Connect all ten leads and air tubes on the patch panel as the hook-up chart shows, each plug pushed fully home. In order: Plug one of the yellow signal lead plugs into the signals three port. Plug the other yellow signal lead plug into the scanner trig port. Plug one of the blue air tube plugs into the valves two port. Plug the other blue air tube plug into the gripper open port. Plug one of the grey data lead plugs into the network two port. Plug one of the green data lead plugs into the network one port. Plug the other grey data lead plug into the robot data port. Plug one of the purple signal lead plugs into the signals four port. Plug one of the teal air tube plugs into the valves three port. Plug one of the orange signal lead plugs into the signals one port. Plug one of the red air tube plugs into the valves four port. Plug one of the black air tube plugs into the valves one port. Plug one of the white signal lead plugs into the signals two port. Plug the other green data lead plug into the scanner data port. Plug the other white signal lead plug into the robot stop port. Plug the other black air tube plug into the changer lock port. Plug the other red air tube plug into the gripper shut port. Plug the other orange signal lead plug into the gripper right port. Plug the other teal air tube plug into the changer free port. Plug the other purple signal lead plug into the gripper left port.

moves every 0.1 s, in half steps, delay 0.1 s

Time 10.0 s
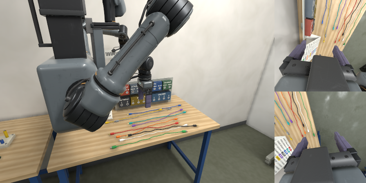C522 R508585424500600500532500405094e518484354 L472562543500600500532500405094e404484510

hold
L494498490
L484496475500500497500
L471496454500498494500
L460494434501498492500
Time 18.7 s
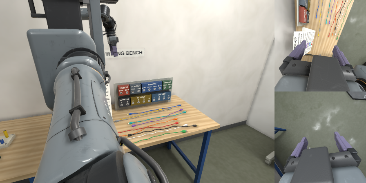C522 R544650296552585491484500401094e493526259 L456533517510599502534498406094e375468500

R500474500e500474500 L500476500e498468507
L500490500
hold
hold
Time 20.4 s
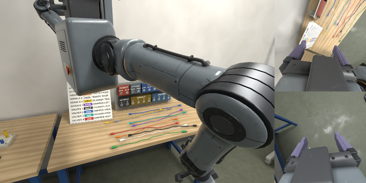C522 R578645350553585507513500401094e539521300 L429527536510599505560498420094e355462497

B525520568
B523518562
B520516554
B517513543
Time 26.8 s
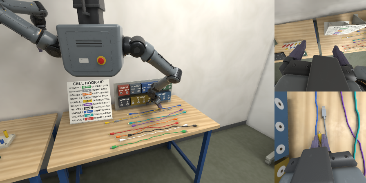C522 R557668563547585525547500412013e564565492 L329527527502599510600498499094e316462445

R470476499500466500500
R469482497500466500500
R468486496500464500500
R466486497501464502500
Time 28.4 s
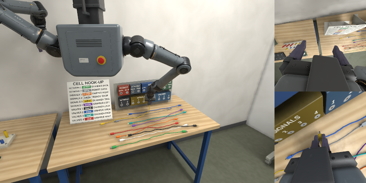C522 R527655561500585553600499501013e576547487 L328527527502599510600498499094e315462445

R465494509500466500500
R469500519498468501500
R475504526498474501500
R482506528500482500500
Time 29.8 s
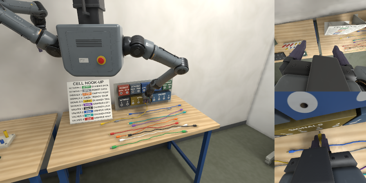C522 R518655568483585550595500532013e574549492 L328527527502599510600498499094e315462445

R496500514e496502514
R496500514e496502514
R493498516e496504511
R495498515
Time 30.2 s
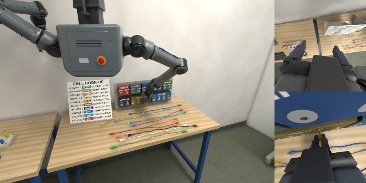C522 R517655570483586549595500532013e573549494 L329527527502599510600498499094e316462445

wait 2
R495500515
R493500516
R491500523
R491500529
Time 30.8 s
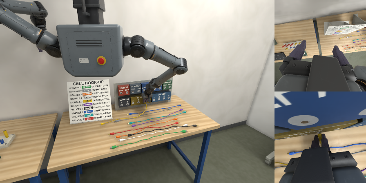C522 R517655571483586549595500533013e573549495 L329527527502599510600498499094e316462445

R489498528500500500500
R493496522497500500500
hold
R493498519
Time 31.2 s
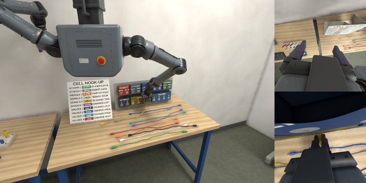C522 R517655572484587546594500533013e572550496 L329528527502599510600498499094e316462445

R495498510507502502500
R500498500510502502500
R500498497508500504500
hold
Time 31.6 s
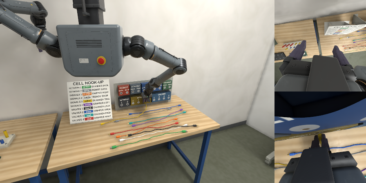C522 R517656572484586549595500532013e572550495 L328527527502599510600498500094e316462445

hold
R499498498500500500510
hold
hold
hold
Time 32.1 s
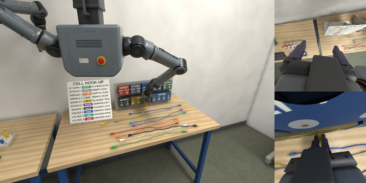C522 R517656572483585550595500532013e573550495 L328527527502599510600498500094e316462445

hold
hold
R503498497
R505482488500498500500
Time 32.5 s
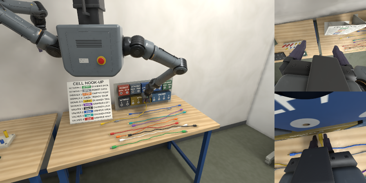C522 R516655571483585550595500532023e573550494 L328527527502599510600498499094e316462445

R502464475500494500500
R486464462500482500500
R463472453500470500500
R443486451500464500500
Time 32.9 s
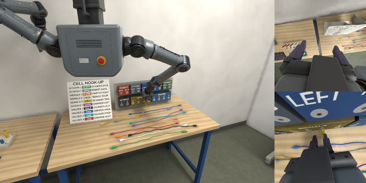C522 R515649565478585548591500541023e576544491 L329527527502599510600498499094e316462445

R433498452500462500500
R429504453501462502500
R427506452501462502500
R429508450500462500500
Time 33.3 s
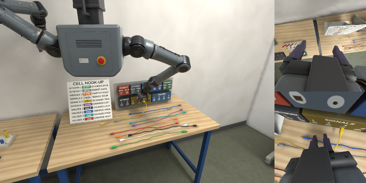C522 R500648554465585540575500566023e576545490 L328527527502599510600498499094e316462445

R427506452498462501500e487518519
R429504453500464500500e485518523
R430506455500462500500
R429508453500462500500
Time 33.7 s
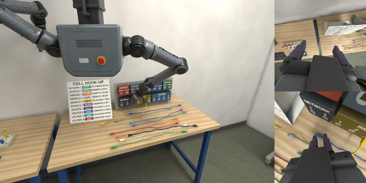C522 R484649543455585528553500585023e573549494 L328527527502599510600498499094e316462445

R429506453500462500500
R427506452498462501500
R427508454498462501500
R427508454500462500500
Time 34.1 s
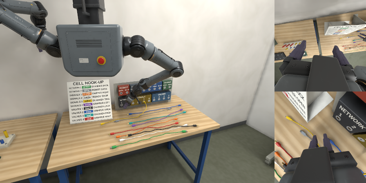C522 R468651532448585514526500596023e568556499 L328527527502599510600498499094e316462445

R427508452500462500500
R427510452499462498500
R430510455500464500500e447532545
R428508456500462500500
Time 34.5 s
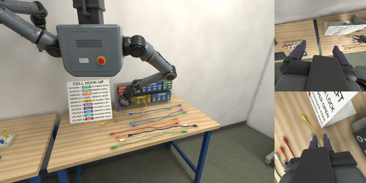C522 R452653522447585498497500600023e559564506 L328527527502599510600498499094e316462445

R430508455500462500500
R427508454500462500500
R430512452499462498500
R434514456500464500500
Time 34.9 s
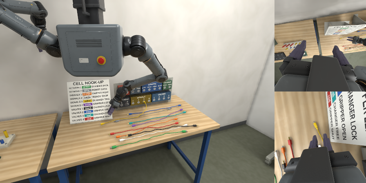C522 R436655511450585483468500595023e544571516 L328527527502599510600498499094e316462445

R439518462500466500500
R458526472500472500500
R476528484500482500500
R492520491499490498500
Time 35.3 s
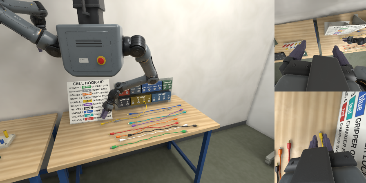C522 R424660504455585472447500585023e528577522 L328527527502599510600498499094e316462445

R497508497
R498502501
hold
hold
R503526500501500502500
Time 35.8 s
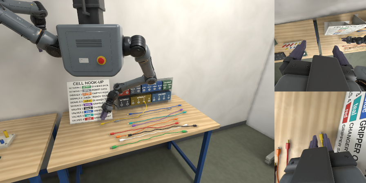C522 R424662503456585470444501583023e525578523 L328527527502599510600498499094e316462445

R505550503
R504550502
R500538503
R500526500
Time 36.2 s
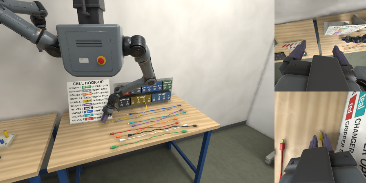C522 R424670503456585470444500583023e523580521 L328527527502599510600498499094e315462445

R500514500
hold
hold
R500500500500500500477
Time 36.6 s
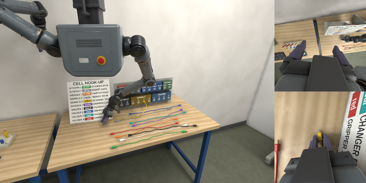C522 R424674503456585470444500583023e522581520 L328527527502599510600498499094e316462445

hold
hold
hold
hold
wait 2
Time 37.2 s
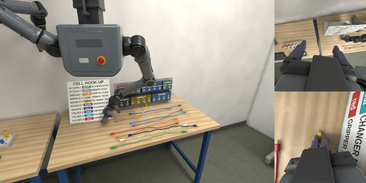C522 R424674503456585470444500583013e522581520 L328527527502599510600498499094e315462445

hold
R505480503500506500500e517490504
R514460507500516500500e538484502
R531452518502524499500
R545452528500532500500
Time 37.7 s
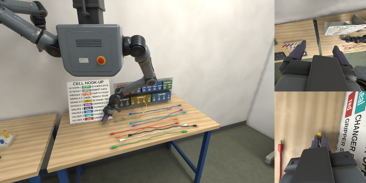C522 R426670504454585473449500586013e526579520 L328527527502599510600498499094e315462445

R555458534500536500500
R561464535500536500500
R561466538500536500500
R562468539500536500500
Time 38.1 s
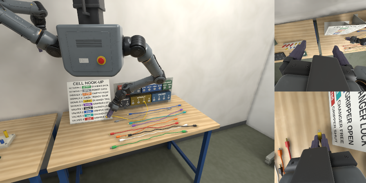C522 R437660511449585486473500596013e543574515 L328527527502599510600498499094e316462445

R562468539500536503500
R562468539501538502500
R564468538500538500500
R561468538500536500500
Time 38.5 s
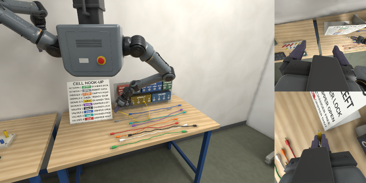C522 R451653520447585501502500600013e558565506 L328527527502599510600498499094e316462445

R562470539500536500500
R564470538500536500500
R564470538500536500500e539452472
R564470538500538500500
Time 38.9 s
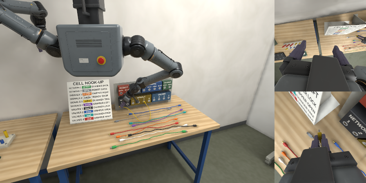C522 R465645529449585516530500596013e568556498 L328527527502599510600498499094e316462445

R563472541500538500500
R563472541500536500500
R562472542501536502500
R561472540500536500500
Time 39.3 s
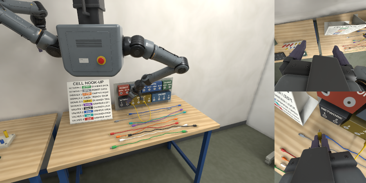C522 R479639538456585530556500583013e575546492 L328527527502599510600498499094e316462445

R561470540500536500500
R561468540502536499500
R559468539502538499500
R558468537500538500500
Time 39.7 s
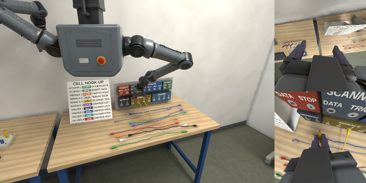C522 R493632547466584541577500564013e579538488 L328527527502599510600498499094e315462445

R551470541500536500500
R539476543500532500500
R521488543500526500500
R505498537500518500500
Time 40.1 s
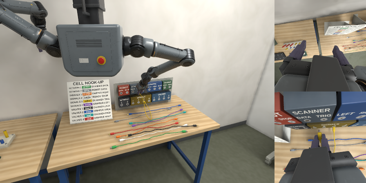C522 R504626556478584549591500541013e580534486 L328527527502599510600498499094e316462445

R499502524500510500500
R501502510
R500500503
hold
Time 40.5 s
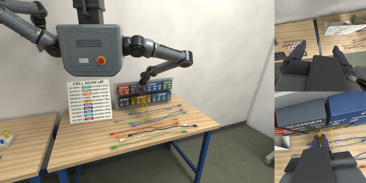C522 R505625562482584551595500532013e579536489 L328527527502599510600498499094e316462445

hold
hold
hold
hold
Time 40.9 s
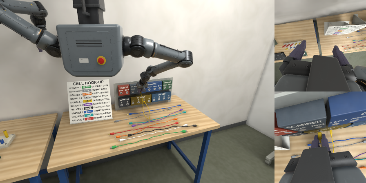C522 R505625562482584551595500533013e579536490 L328527527502599510600498499094e316462445

hold
hold
hold
R498500507499502498500
R498500513
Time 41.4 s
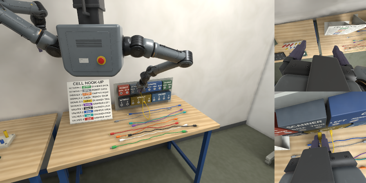C522 R505625562482584551595500533013e579536490 L328527527502599510600498499094e316462445

R496500517
R496500514
R496498517
R494500521
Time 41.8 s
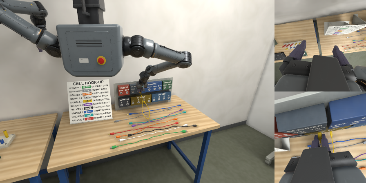C522 R504626564483585550595500532013e578538492 L329527527502599510600498499094e316462445

R492500525
R492500528e491506521
R491498526499502498500
R494498521496500498500
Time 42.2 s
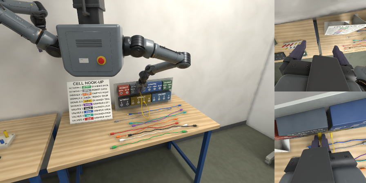C522 R503626566484586549595500532013e577539494 L329527527502599510600498499094e316462445

R494498521
R496498520
R498500510507502502500
R502500499510502502500
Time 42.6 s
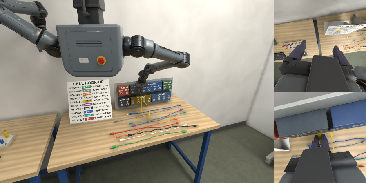C522 R503625566485587546595500532013e576539496 L329528527502599510600498499094e316462445

R503500497
hold
hold
hold
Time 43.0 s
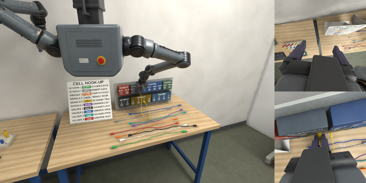C522 R503626566484585550595499532013e577538494 L328527527502599510600498500094e316462445

hold
R503498497500500500500
R503498497500500500511
hold
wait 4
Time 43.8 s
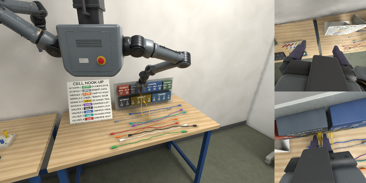C522 R504625566484585550595499532024e577538493 L328527527502599510600498499094e316462445

R500492494
R504474483
R527460485500508500500
R558456500500520500500
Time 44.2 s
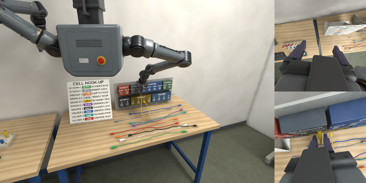C522 R504623564484585550595499532024e578536492 L328527527502599510600498499094e316462445

R584464515500528500500
R597482525500532500500
R600500528500534500500
R598516522500534500500
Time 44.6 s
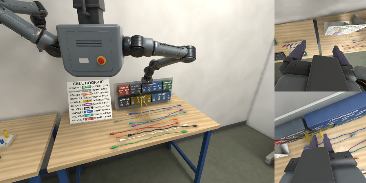C522 R521615566494585553599499512024e581527486 L328527527502599510600498499094e316462445

R597526515500536500500
R592536509500536500500
R586540506500536500500
R585542507500536500500
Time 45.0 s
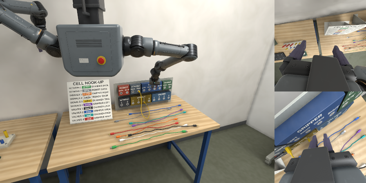C522 R542621570508585552599500485024e582525483 L328527527502599510600498499094e316462445

R584544510502536499500
R586544511502538499500
R587544513499538498500
R588544514499536498500
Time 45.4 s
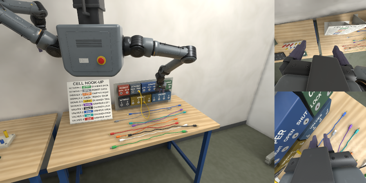C522 R561631573522585548591500458024e581529485 L328527527502599510600498499094e316462445

R587546513500536500500e491524526
R589546509500536500500
R588544511502536499500
R584548510500536500500
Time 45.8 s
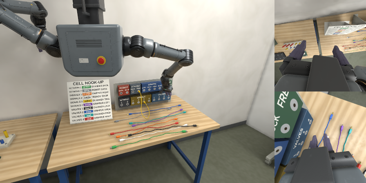C522 R581641576535585540575500434024e579535490 L328527527502599510600498499094e316462445

R578546515500536500500
R575540523500536500500
R571540529499536498500
R564542532499534498500
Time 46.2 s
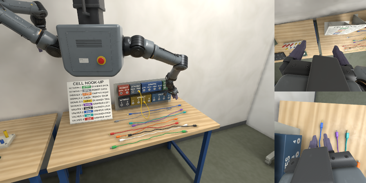C522 R600651579544585528554500416024e573545499 L328527527502599510600498499094e316462445

R546542526500530500500
R526538518502522499500
R512528508502512499500
R504514505500506500500
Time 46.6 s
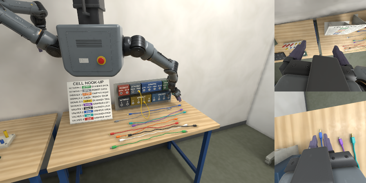C522 R611660585550585518534500406024e561556513 L328527527502599510600498499094e316462445

R503504503
hold
hold
R501524502
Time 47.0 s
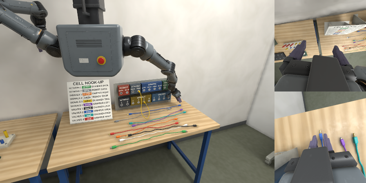C522 R611662586550585516531500405024e558558516 L328527527502599510600498499094e316462445

R506546508502498499500
R503540516503498497500e415538554
R498528507e431528540
R498526491497500500500e467520510
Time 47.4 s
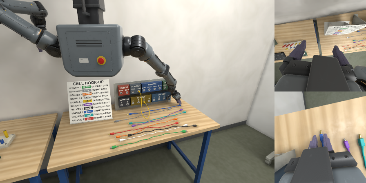C522 R612669588551584518532501405024e546564523 L328527527502599510600498500094e316462445

R501516489
hold
R500514487500500500500
hold
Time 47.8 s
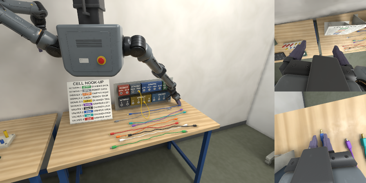C522 R612670588551585516532499405024e542566525 L329527528502599510600498500094e315462445

hold
hold
R500512487 L499500498
R501512489e513510484 L499504498
R499512490e528514468 L499508498
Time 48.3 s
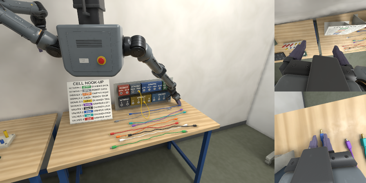C522 R612670588551585516532499405023e542566525 L329527528502599510600498499094e315462445

Re534516463 L500512497e500512500
Re530516467 L499514498e500516500
Re526516472 L499516498e500518500
Re522516479 L500518500e500518500
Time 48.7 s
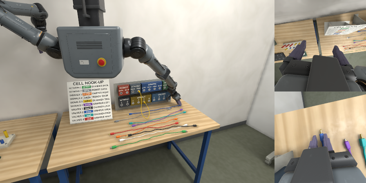C522 R613671586551585515531499405024e549568518 L329530527502599510600498499094e315465445

Re522512479 L498518501e500516500
R503498500e520510483 L500518500e500516500
Re515508487 L500514500e500514500
L500510500e500512500
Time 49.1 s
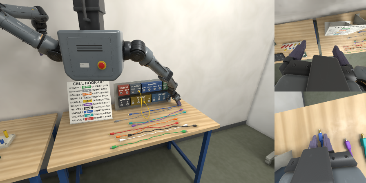C522 R612672586551585516532499405024e554571514 L328534527502599510600498499094e316469445

L500508500e500508500
hold
hold
R503498500
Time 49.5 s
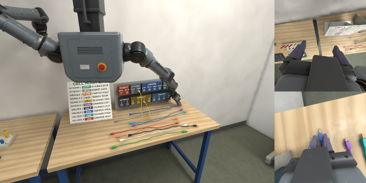C522 R612672586551585517532500405024e556572512 L328536527502599510600498499094e316471445

R506498500501498502500
R506504500
R502512499500498500500
R498514501
